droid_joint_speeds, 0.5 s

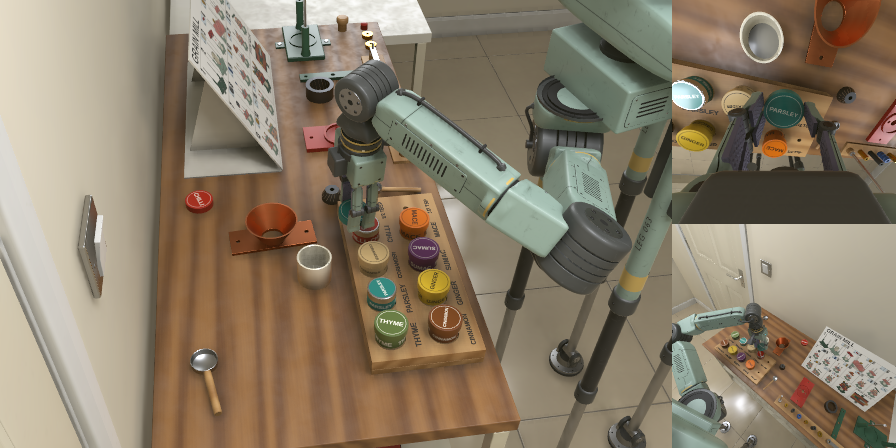R joints -60 104 65 118 -117 -99 -63, 607 -35 969, 0 -11 -99, -2 -99 11, 51. Torso joints 589. Base. Camera 999 794 1817, -29 -66 -70, -92 39 1

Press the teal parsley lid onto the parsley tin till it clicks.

[-0.44, 0.01, 0.08, -0.23, -0.05, 0.00, 0.75, 0.66, 0.001, 0.000, 0.000, 0.000]
